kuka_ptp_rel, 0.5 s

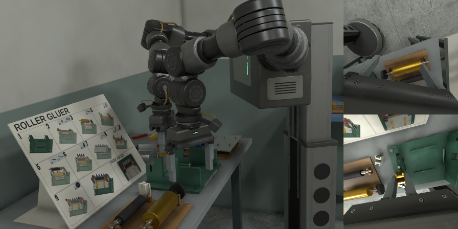R joints 102 -17 -110 87 -67 13 42, 435 100 139, 0 0 -100, -47 -88 0, 21. L joints 118 62 -128 129 -72 2 92, 390 401 162, 0 0 -100, 88 48 0, 110. Torso joints 756. Base. Camera 526 1366 527, -9 -97 -21, -99 11 -7

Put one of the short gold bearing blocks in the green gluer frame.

R: PTP_REL {A1 -1.15, A2 -0.16, A3 -0.69, A4 -0.05, A5 0.43, A6 -1.07, A7 0.07}
R: GRIP(9.1)
